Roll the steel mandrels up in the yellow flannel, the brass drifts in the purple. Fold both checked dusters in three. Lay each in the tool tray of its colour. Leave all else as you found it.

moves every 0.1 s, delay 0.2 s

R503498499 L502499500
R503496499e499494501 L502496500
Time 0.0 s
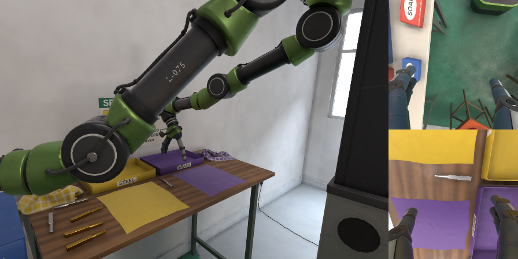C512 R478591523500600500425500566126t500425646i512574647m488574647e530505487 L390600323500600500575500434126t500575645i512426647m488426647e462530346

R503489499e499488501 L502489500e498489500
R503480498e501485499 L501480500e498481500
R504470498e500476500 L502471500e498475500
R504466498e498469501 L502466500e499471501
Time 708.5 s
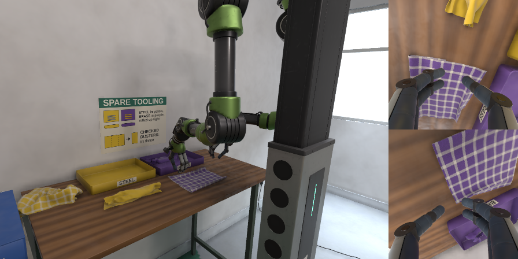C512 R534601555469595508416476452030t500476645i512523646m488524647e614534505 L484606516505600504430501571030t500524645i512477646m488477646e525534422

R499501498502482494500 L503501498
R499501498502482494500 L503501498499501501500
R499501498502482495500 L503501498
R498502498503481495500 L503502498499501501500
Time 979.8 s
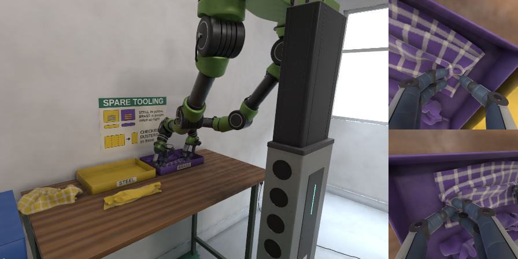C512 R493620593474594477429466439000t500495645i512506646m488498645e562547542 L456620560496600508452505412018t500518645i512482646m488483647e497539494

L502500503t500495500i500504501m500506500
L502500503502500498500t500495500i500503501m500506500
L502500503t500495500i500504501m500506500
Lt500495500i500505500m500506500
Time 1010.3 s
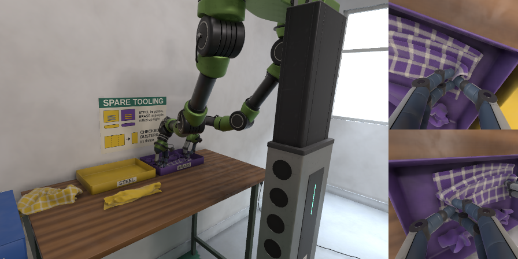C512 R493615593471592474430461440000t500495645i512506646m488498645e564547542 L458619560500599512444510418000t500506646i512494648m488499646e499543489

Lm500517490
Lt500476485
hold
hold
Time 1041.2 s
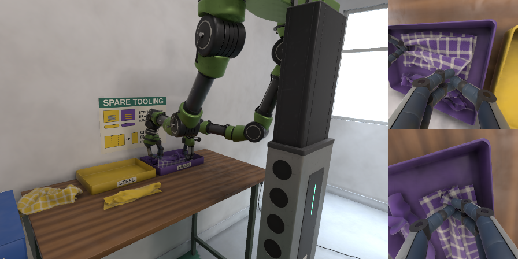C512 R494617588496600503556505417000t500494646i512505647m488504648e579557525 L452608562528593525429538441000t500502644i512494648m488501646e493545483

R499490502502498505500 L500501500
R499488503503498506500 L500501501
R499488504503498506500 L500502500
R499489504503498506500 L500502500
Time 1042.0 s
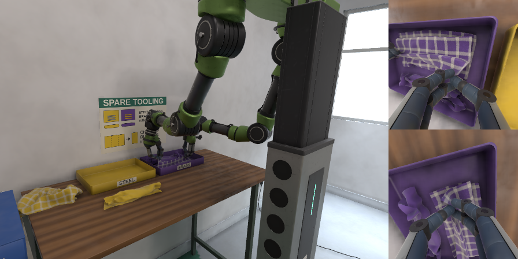C512 R493612590486599508557515420000t500494646i512505647m488504648e583559523 L452609562528593525429538441000t500502644i512494648m488501646e492544484

hold
hold
hold
hold
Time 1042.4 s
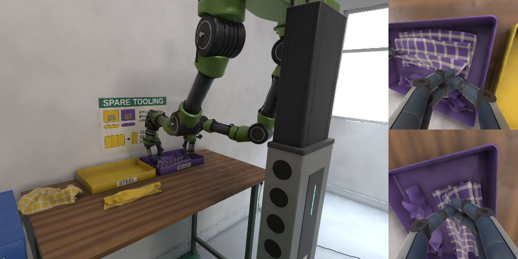C512 R493611590484598509558516420000t500494646i512505647m488504648e584559523 L452609563528593525429538441000t500502644i512494648m488501646e492544484

hold
hold
hold
hold
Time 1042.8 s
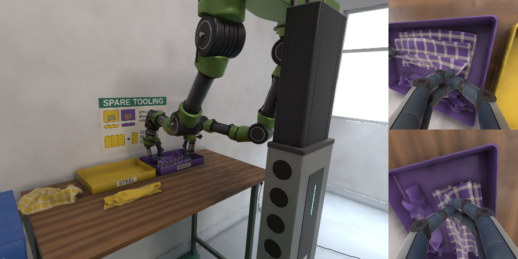C512 R493611590484598509558516420000t500494646i512505647m488504648e584559522 L452609563528593525429538441000t500502644i512494648m488501646e492544484

hold
hold
hold
hold
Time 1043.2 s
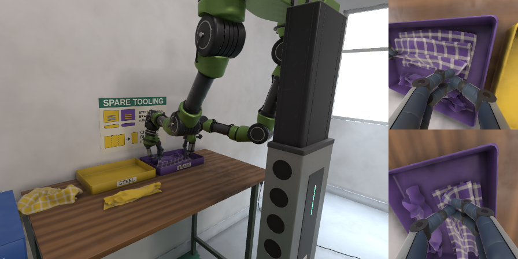C512 R493611590484598509558516420000t500494646i512505647m488504648e584559522 L452609563528593525429538441000t500502644i512494648m488501646e492544484

hold
hold
hold
hold
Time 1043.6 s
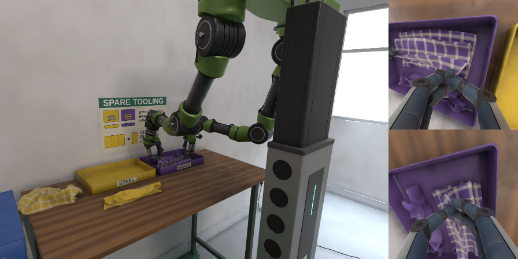C512 R493611590484598509558516420000t500494646i512505647m488504648e584559522 L452609563528593525429538441000t500502644i512494648m488501646e492544484

hold
hold
hold
hold
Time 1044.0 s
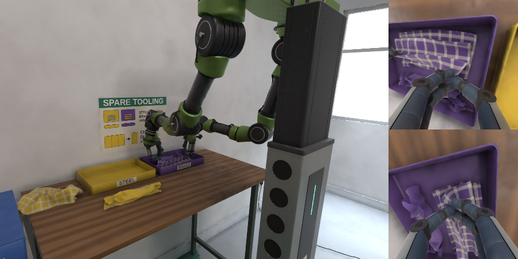C512 R493611590484598509558516420000t500494646i512505647m488504648e584559522 L452609563528593525429538441000t500502644i512494648m488501646e492544484

hold
hold
hold
hold
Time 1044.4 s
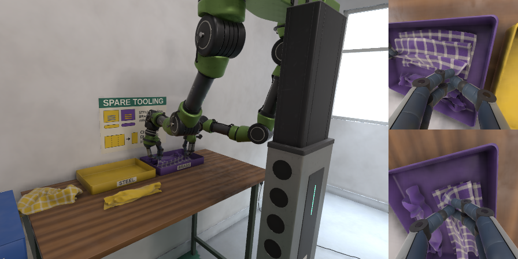C512 R493611590484598509558516420000t500494646i512505647m488504648e584559522 L452609563528593525429538441000t500502644i512494648m488501646e492544484

hold
hold
hold
hold
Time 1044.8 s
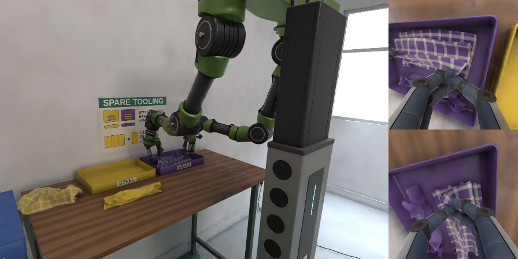C512 R493611590484598509558516420000t500494646i512505647m488504648e584559522 L452609563528593525429538441000t500502644i512494648m488501646e492544484

hold
hold
hold
hold
hold
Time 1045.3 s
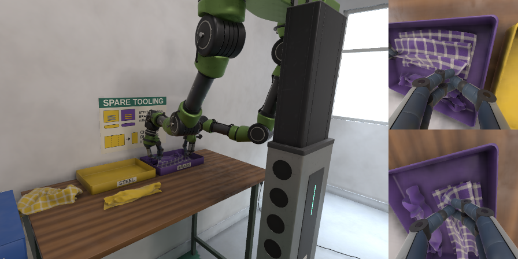C512 R493611590484598509558516420000t500494646i512505647m488504648e584559522 L452609563528593525429538441000t500502644i512494648m488501646e492544484

hold
hold
hold
hold
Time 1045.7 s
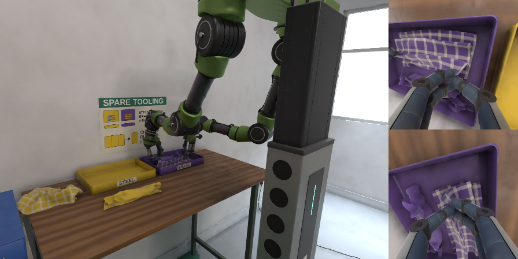C512 R493611590484598509558516420000t500494646i512504647m488504648e584559522 L452609563528593525429538441000t500502644i512494648m488501646e492544484

hold
hold
hold
hold
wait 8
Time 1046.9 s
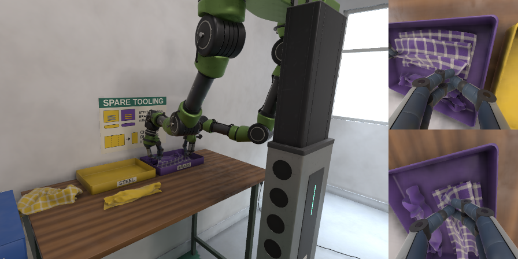C512 R493611590484598509558516420000t500494646i512504647m488504648e584559522 L452609563528593525429538441000t500502644i512494648m488501646e492544484

hold
hold
hold
hold
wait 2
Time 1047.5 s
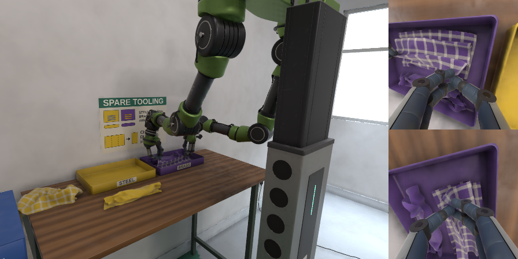C512 R493611590484598509558516420000t500494646i512504647m488504648e584559522 L452609563528593525429538441000t500502644i512494648m488501646e492544484

hold
hold
hold
hold
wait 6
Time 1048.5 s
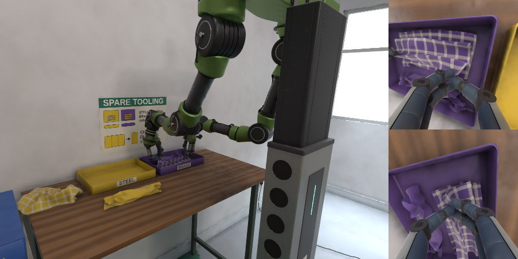C512 R493611590484598509558516420000t500494646i512504647m488504648e584559522 L452609563528593525429538441000t500502644i512494648m488501646e492544484

hold
hold
hold
hold
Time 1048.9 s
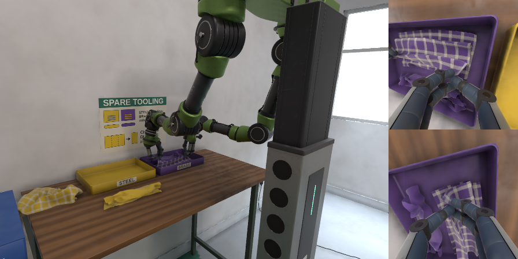C512 R493611590484598509558516420000t500494646i512504647m488504648e584559522 L452609563528593525429538441000t500502644i512494648m488501646e492544484

hold
hold
hold
hold
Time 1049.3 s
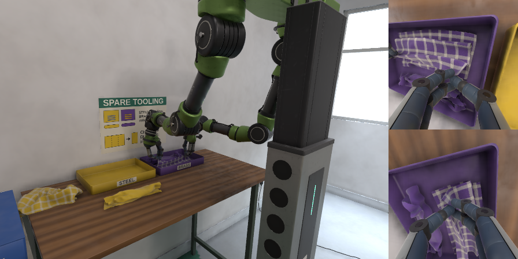C512 R493611590484598509558516420000t500494646i512504647m488504648e584559522 L452609563528593525429538441000t500502644i512494648m488501646e492544484

hold
hold
hold
hold
hold
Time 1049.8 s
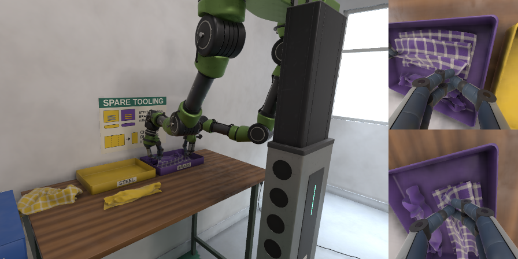C512 R493611590484598509558516420000t500494646i512504647m488504648e584559522 L452609563528593525429538441000t500502644i512494648m488501646e492544484

hold
hold
hold
hold
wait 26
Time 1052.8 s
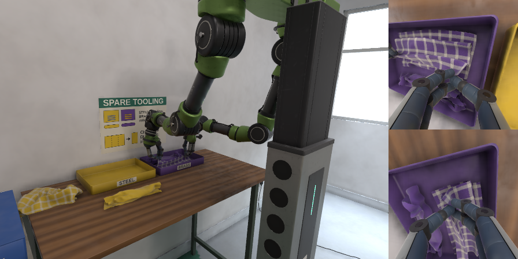C512 R493611590484598509558516420000t500494646i512504647m488504648e584559522 L452609563528593525429538441000t500502644i512494648m488501646e492544484

hold
hold
hold
hold
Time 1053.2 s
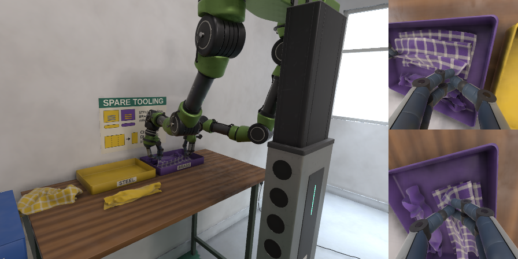C512 R493611590484598509558516420000t500494646i512504647m488504648e584559522 L452609563528593525429538441000t500502644i512494648m488501646e492544484

hold
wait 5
R499500501502500501500
R498501502502500502500
R498503503503500503500
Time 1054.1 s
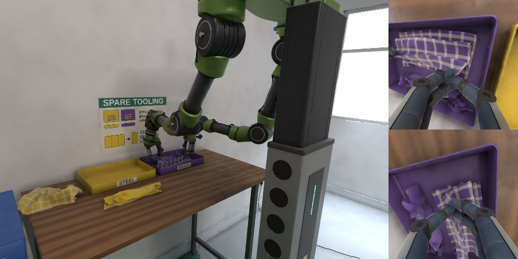C512 R493611590484598509558516420000t500494646i512504647m488504648e584559522 L452609563528593525429538441000t500502644i512494648m488501646e492544484

R498503503503500503500
R498503503503500503500
R498502503503500503500
hold
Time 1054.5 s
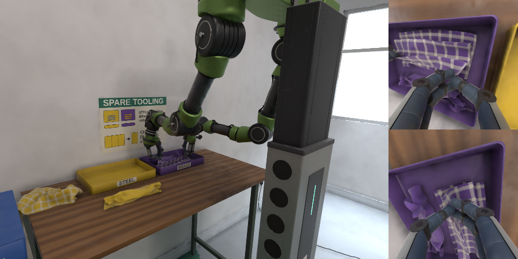C512 R492612591481597512557521421000t500494646i512504647m488504648e584559522 L452609563528593525429538441000t500502644i512494648m488501646e492544484

hold
R500500500
hold
hold
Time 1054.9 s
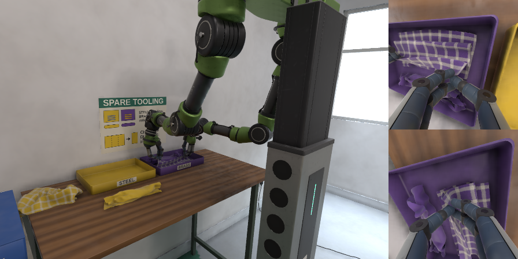C512 R491613592480597514557523421000t500494646i512504647m488504648e584559522 L452609563528593525429538441000t500502644i512494648m488501646e492544484

hold
hold
hold
hold
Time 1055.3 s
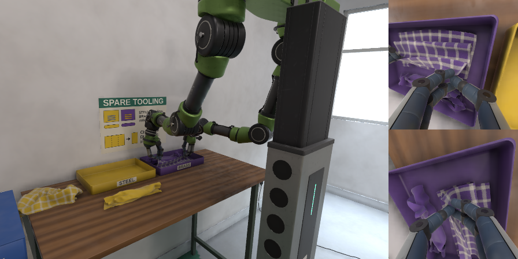C512 R491613592480597514557523421000t500494646i512504647m488504648e584559522 L452609563528593525429538441000t500502644i512494648m488501646e492544484

hold
R500499500
R499499501t500520488i500485492m500483491
R499499502t500503495i500500497m500501497
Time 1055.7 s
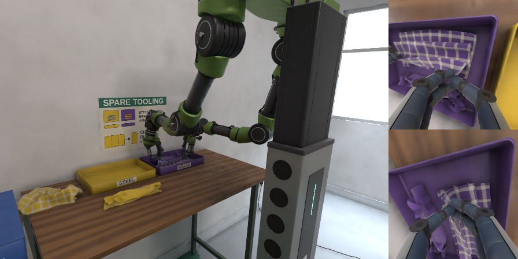C512 R491613592480597514557523421000t500494646i512504647m488504648e584559522 L452609563528593525429538441000t500502644i512494648m488501646e492544484

R498499502t500487499i500512499m500510498
R498498502t500484500i500517500m500513499
R497497503t500483501i500517501m500518500
R498495503t500492501i500509501m500511501
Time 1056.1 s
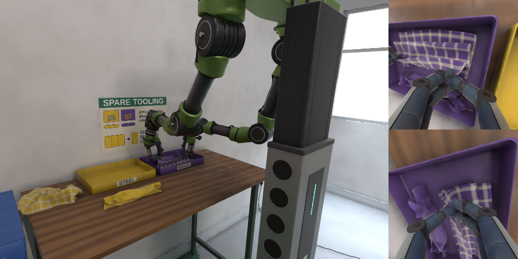C512 R490613593480597514557523421003t500488644i512510646m488508646e583559523 L452609563528593525429538441000t500502644i512494648m488501646e492544484

R498492502t500498500i500503500m500505500
R499490501t500501500m500501500
R499488501i500499500
R499487500
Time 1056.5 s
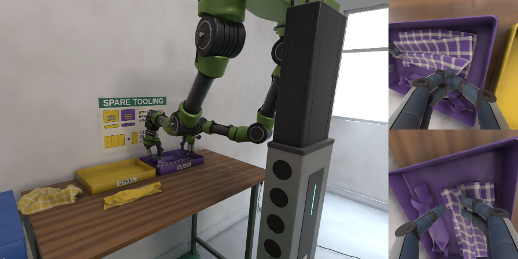C512 R490611594480597514557523421027t500477645i512522646m488521646e583558523 L452609563528593525429538441000t500502644i512494648m488501646e492544484

R500487500
R501490499
hold
hold
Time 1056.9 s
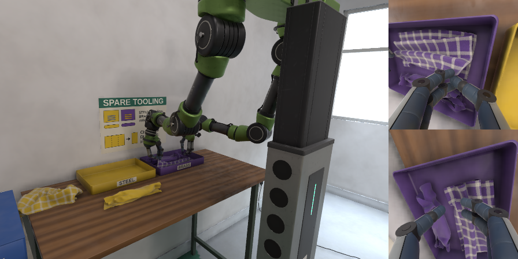C512 R489607594479597514557523421026t500478645i512521647m488521646e582558524 L452609563528593525429538441000t500502644i512494648m488501646e492544484

hold
hold
R500500500499504500500
R501499500497508500500
R501499500495515501500
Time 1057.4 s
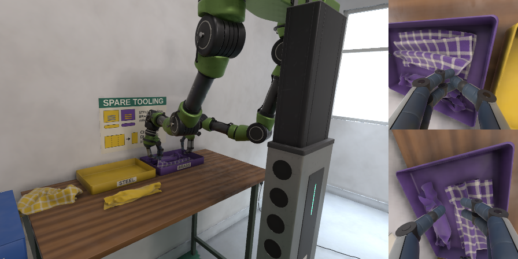C512 R489607594480597514557523421026t500478645i512521647m488521646e582558524 L452609563528593525429538441000t500502644i512494648m488501646e492544484

R501499500493519501500
R502500500492523501500
R502499501491524501500
R502500501491524501500
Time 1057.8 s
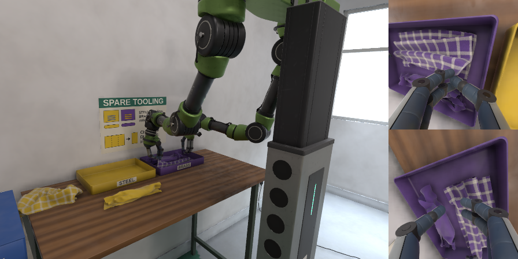C512 R489607594481598511541518410026t500478645i512521647m488521646e580558525 L452609563528593525429538441000t500502644i512494648m488501646e492544484

R502500501491524501500
R502500501492523501500
R502500501492523501500
R503500501493523501500
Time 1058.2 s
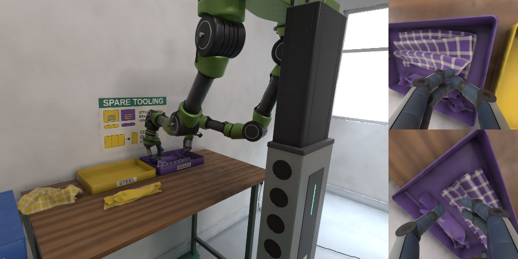C512 R490607595481598507518510402026t500478645i512521647m488521646e576556527 L452609563528593525429538441000t500502644i512494648m488501646e492544484

R502500501493523501500
R503501501493522501500
R502500501493522501500
R503500502493522501500
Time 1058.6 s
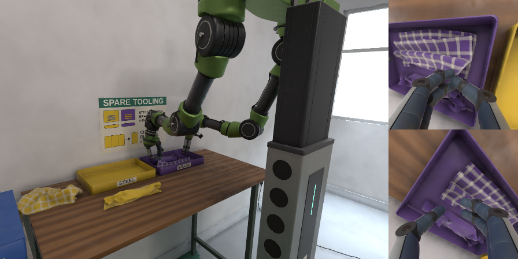C512 R491608595481598503490501401026t500478645i512521647m488521646e572555529 L452609563528593525429538441000t500502644i512494648m488501646e492544484

R503501502494522501500
R503501502494522501500
R504502501494523501500
R504502501494523501500
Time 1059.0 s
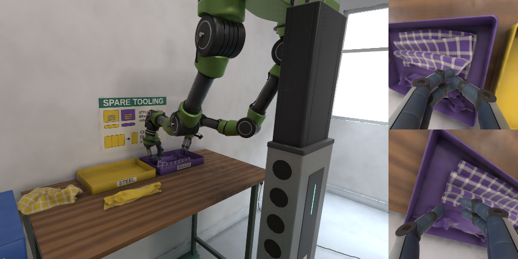C512 R491608596480598501466494406026t500478645i512521647m488521646e569553531 L452609563528593525429538441000t500502644i512494648m488501646e492544484

R504502502494524501500
R504503502494524501500
R504504502493524500500
R503504502494524500500
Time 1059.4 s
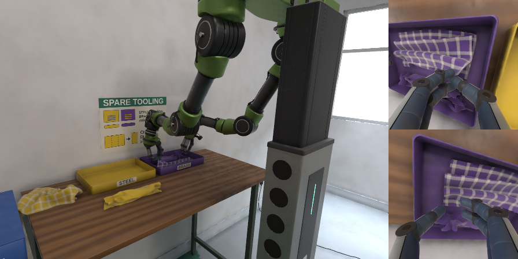C512 R492609596479598500446488417026t500478645i512521647m488521646e566551534 L452609563528593525429538441000t500502644i512494648m488501646e492544484

R503504502494524500500
R503505502494524500500
R504506502494524500500
R503509501494524500500
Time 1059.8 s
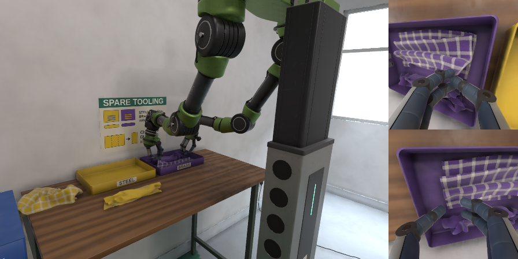C512 R493611597478598499426483435026t500478645i512521647m488521646e563549537 L452609563528593525429538441000t500502644i512494648m488501646e492544484

R502510502495524499500
R501513502495522499500
R500513503496519499500
R500513502496515500500
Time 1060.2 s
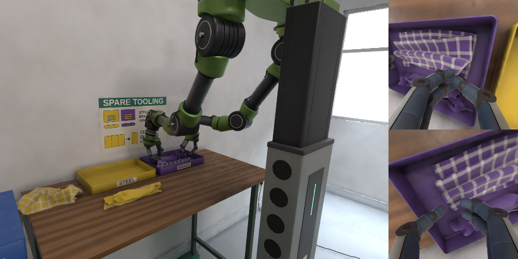C512 R494614598478597499412479458026t500478645i512521647m488521646e560546541 L452609563528593525429538441000t500502644i512494648m488501646e492544484

R499509501497511500500
R499505499497506501500
R498501497497503503500
R497500496496502504500
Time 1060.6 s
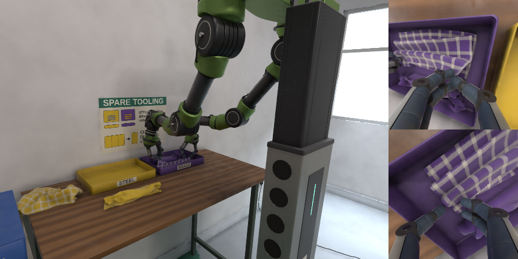C512 R493618599478598498406478474026t500478645i512521647m488521646e557543544 L452609563528593525429538441000t500502644i512494648m488501646e492544484

R496499495495501505500
hold
hold
hold
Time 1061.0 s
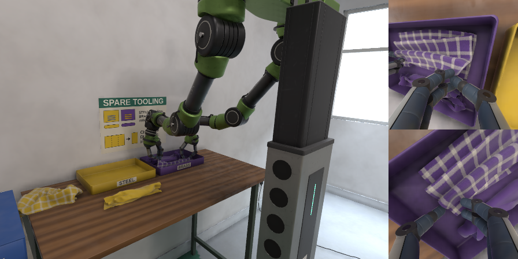C512 R492618598474596495406473477026t500478645i512521647m488521646e558543544 L452609563528593525429538441000t500502644i512494648m488501646e492544484

hold
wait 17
R502500498499500501500t500505500i500495500m500496500
R502500497498500502500
R503501497498499503500t500505500i500495500m500496500
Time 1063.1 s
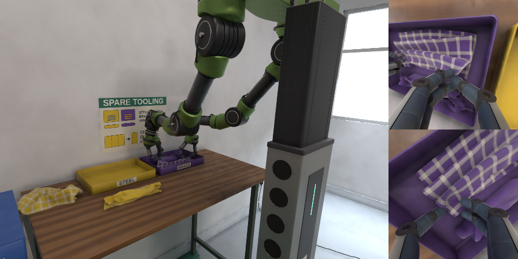C512 R491618597472596493407472477024t500479645i512520647m488521646e558543545 L452609563528593525429538441000t500502644i512494648m488501646e492544484

R502500497t500505500i500495500m500496500
R502500497498499502500t500505500i500495500m500496500
R502500496t500505500i500495500m500496500
R502501497498500501500t500505500i500495500m500495500
